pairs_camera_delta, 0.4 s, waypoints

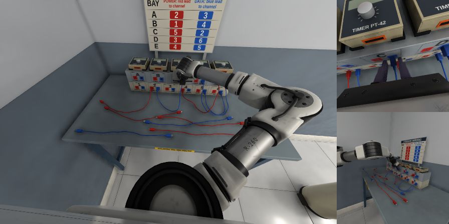R 86 -198 718, 6 0 100, 100 6 -6, 28. Base. Head 5 50. Camera 544, 0 -64 -76

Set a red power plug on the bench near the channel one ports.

position x=+1 y=-4 z=-10 rotation rx=+0.0 ry=+0.6 rz=+0.8 | base forward=+0 left=+0 turn_left=+0.0
